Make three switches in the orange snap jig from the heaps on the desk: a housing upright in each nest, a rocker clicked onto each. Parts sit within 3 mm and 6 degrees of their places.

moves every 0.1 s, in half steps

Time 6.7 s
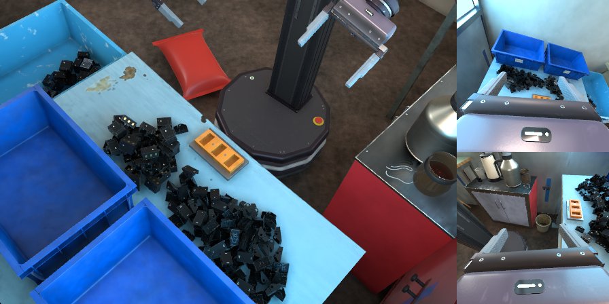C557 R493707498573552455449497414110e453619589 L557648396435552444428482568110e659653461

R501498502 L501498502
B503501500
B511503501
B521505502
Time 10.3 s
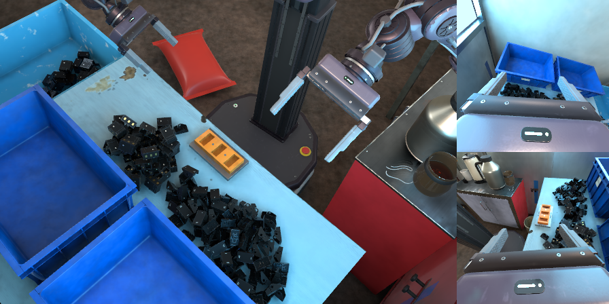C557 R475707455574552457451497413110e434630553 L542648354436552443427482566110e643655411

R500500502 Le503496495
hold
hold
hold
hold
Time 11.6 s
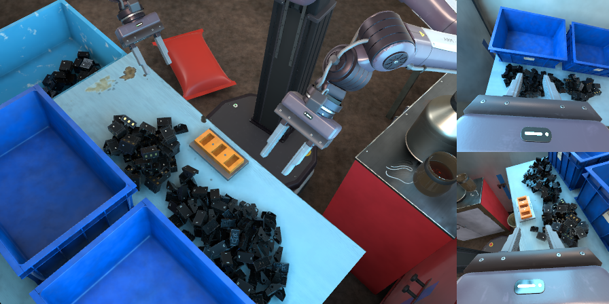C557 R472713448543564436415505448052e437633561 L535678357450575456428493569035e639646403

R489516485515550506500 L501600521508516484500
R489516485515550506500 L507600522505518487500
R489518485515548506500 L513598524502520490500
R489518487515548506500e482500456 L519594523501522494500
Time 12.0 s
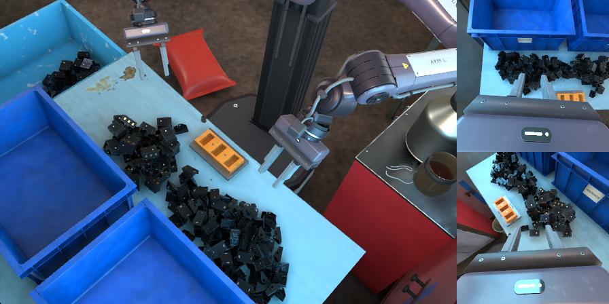C557 R469716445518572433402506479052e436634558 L536697361453581465437497578033e641649405

R488516489515546506500 L523588524499524498500
R488516489515544508500 L525584525496524499500
R492514492513540505500 L522572520496520499500
R493508494509530504500 L517552515498514500500
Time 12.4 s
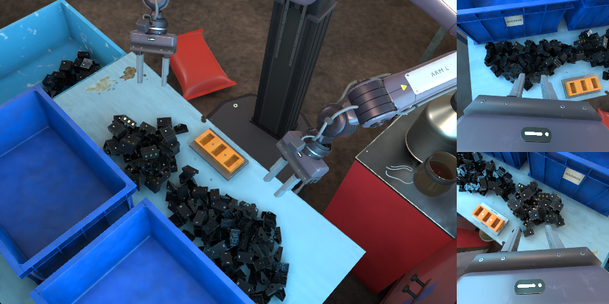C557 R467720442492580440401501516052e432635545 L541718366448581472452500588033e647645409

R495504497505518503500 L512530511498510500500
L506512508
R499500504500502500500
L501498504
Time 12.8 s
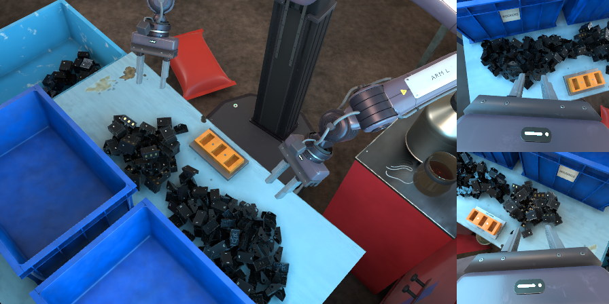C557 R466721442487581442402500522052e432636540 L542721367448581473455500589033e647644410

hold
hold
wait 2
L501496504
hold
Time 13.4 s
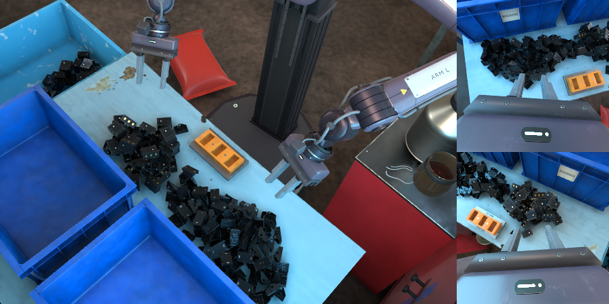C557 R466721442488581442402500521052e432636540 L542720367448581473455500589033e647643410

hold
hold
R503510486504510499500 L485508500502490499500
R507520471509522498500 L469518500503478495500
R511526455509528496500 L455528499506470491500
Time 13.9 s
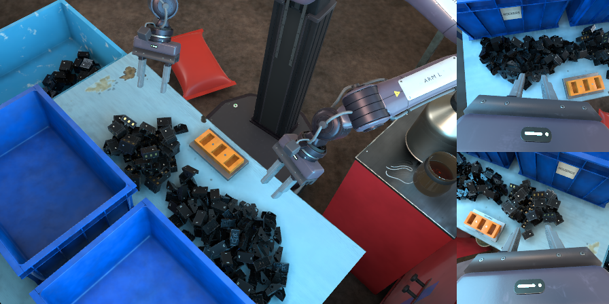C557 R467723439484583446404500529052e431637531 L539722367451582471448500585033e644652409

R515530450511532497500 L451530500507468489500
R514524460509528496500 L458524504504474491500
R511514474505520497500 L472514505503480495500
R506504491502510499500 L488504505
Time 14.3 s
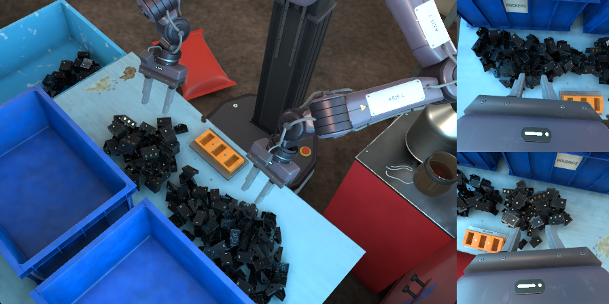C557 R470729429476586455412501548052e435642511 L530728366463586466432500573033e630668407

R504500501 L497498505
hold
hold
R512498493501514502500 L496504491498488501500
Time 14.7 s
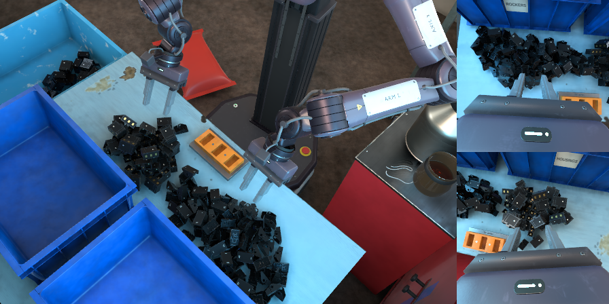C557 R470729429476587456413501549052e435642510 L529728367464587466431500572033e630668407

R529496485501528504500 L491510479497476505500
R545496476498540508500e562522386 L486514467495466511500
R559496472498550508500e591496354 L483516461495456513500
R561494470500550508500e616440342 L481518460495454513500
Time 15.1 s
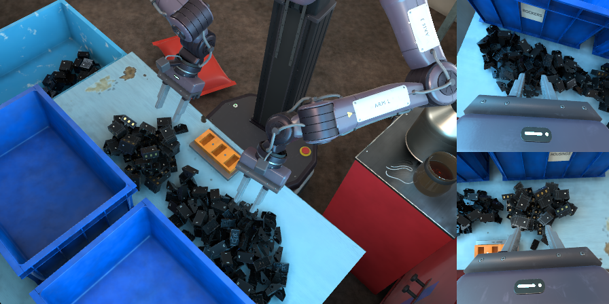C557 R479728424461585465430498572052e448645486 L526731360468583454415496553033e625674409

R550492473500548508500e629412364 L481518460493454513500
R528498480500538508500e602442414 L481516460493454513500
R509508488499524506500e560484459 L479516460493452513500
R499508496500512502500e527500484 L477516461493452513500
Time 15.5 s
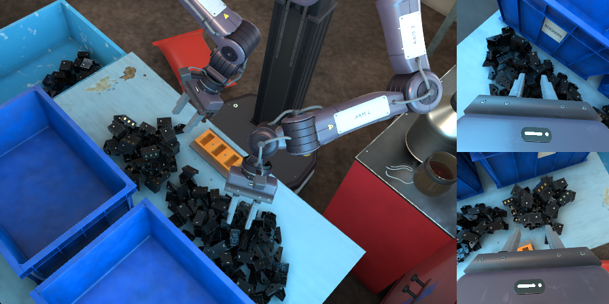C557 R487728419449583477452495587052e469633466 L523735351477579443404490524033e617680410

R498504501e512504495 L477518461493456513500
Re502500499 L484518465494468509500
L492518473497482505500
L498510485497492503500
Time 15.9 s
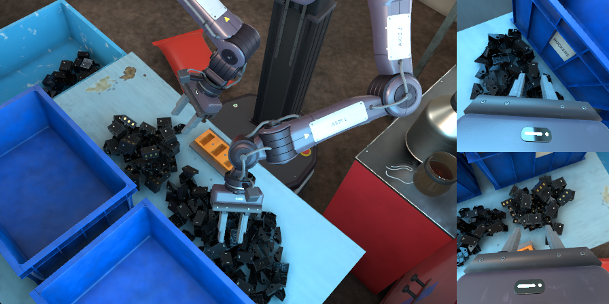C557 R486729418448583479455494589052e470633465 L518741342490575435402483496033e607680408

L500502498
hold
L499498504
hold
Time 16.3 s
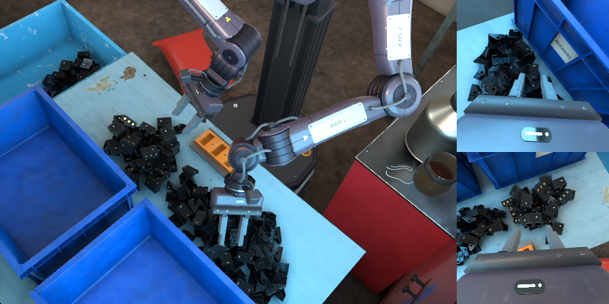C557 R486729418448583479454494589052e470633465 L518741341490575434402482495033e607680408

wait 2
R501498504 L499498504
hold
R499498504
hold
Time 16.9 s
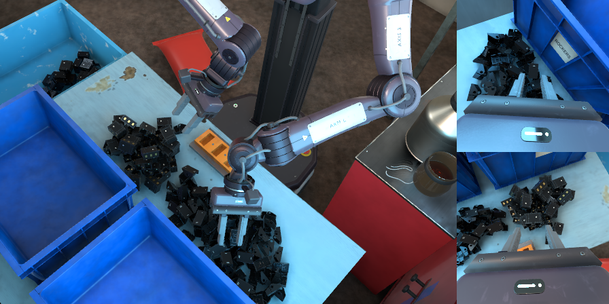C557 R486729418448583479454494589052e470633465 L518741342490575434402482495033e607680408

hold
R492512500e503494497 L496512491495500505500
R483524496e505492495 L493524480488500507500
R481524493e507500498 L496524476488500505500
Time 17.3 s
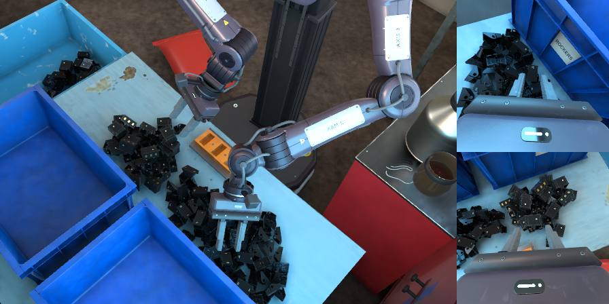C557 R484733417448583479454494589052e471632465 L517745338488571430402479496033e606680406

R484522496 L497520479493500504500
R486520499 L496518484
R488516499 L497514487
R492510500
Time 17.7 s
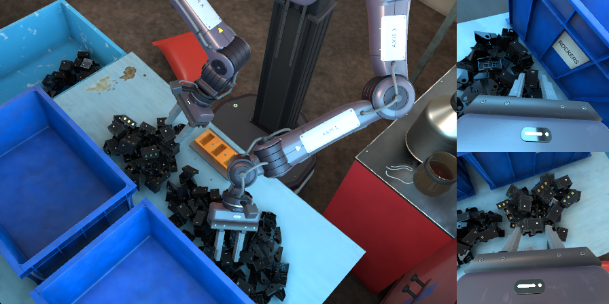C557 R481737416448583479455494589052e471633465 L517749334487569429403477496033e603679406

L500500500
hold
R501498504
R501498504500500500460 L501496502500500500467
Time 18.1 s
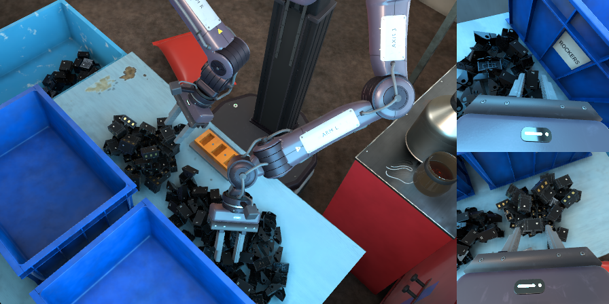C557 R481738416448583479454494589052e471634465 L517749334487569429403477496033e603679406

R499498504500500500460
R500498502498500500460
L500498502
hold
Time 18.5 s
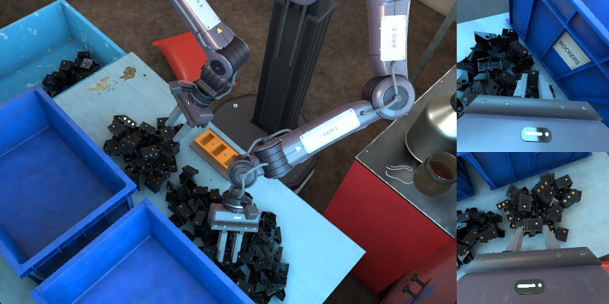C557 R481737416448583478454495589041e471634465 L517749334487569429403477496022e603679406

R501498504500500500460
hold
hold
R500500502
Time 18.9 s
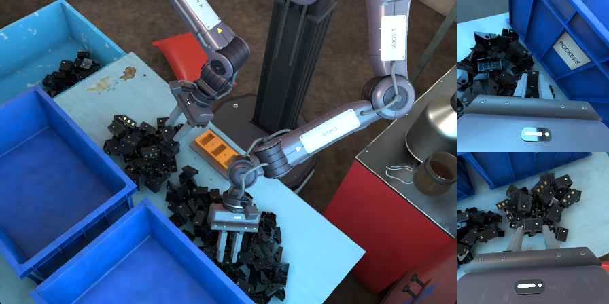C557 R481737416448583478454495589041e471634465 L517749334487569429403477496022e603679406

hold
hold
R501494502 L501494504
R503476503 L500476506
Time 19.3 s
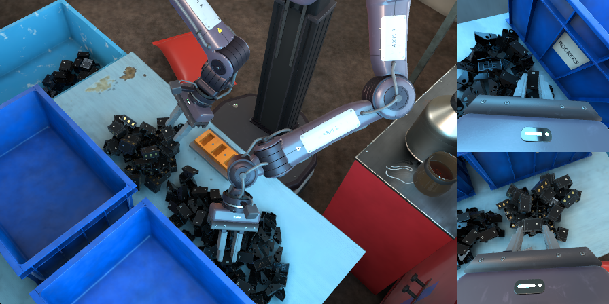C557 R481737416448583478454495589041e471634465 L517748334487569429403477496022e603679406

R505460503500502498500 L503458511500504498500
R514458501497510489500e491468502 L512452528503514495500
R525468498495518478500e488464507 L518460544506526491500e524500502
R534484494494524467500e478482513 L525476556508538485500e554486505
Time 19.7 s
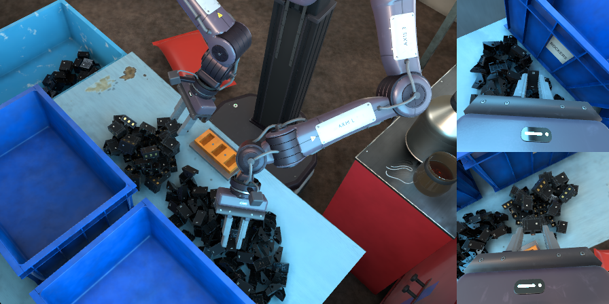C557 R485729416454587480461500592041e469627466 L519740340482572433402481506022e611678406

R537500491492530459500 L530488568511548482500
R540508489492532457500 L531494572513550481500
R540510489492532457500 L531494572513550481500
R539510491490532456500 L533494572513550481500
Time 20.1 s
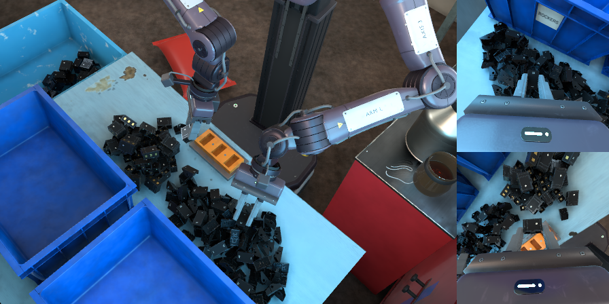C557 R495731413482597483490516598041e461630471 L526738356469581450411494545022e624672407

R539508491490532456500 L533494572513552481500
R539508491490530456500 L531494572513552481500
R540508489490530456500 L531494572513550481500
R540508489490532458500 L532494570513548481500
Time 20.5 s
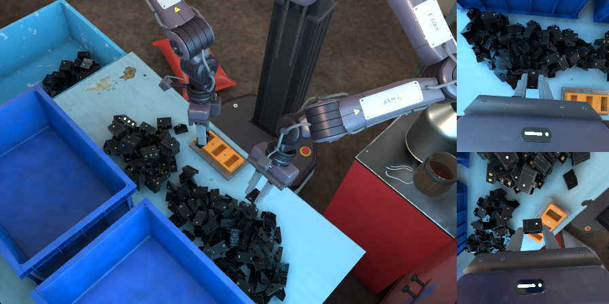C557 R503733410510597477520521596041e453638479 L534737372466589470434500575022e631664406

R542508490492532457500 L529494563511546482500
R541508492492532457500 L523496549510536486500
R539510491490532458500 L514496534506524491500
R540510489490532458500 L505498520503512495500
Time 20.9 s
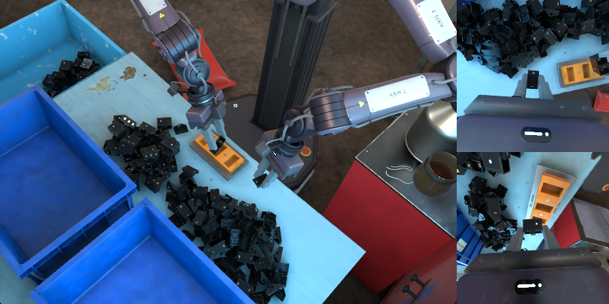C557 R513735407533588465549515586041e448649488 L538736381469594483454500589022e633661405

R540508489490532456500
R537510491490530458500
R533514494491526463500
R524518496494518474500 L501498502
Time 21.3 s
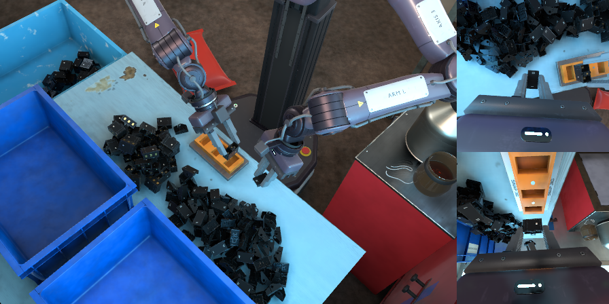C557 R520738405548573452569502572041e447662498 L538736381470594484454500589022e632661404

R513522499497510487500
R506514501
hold
hold
hold
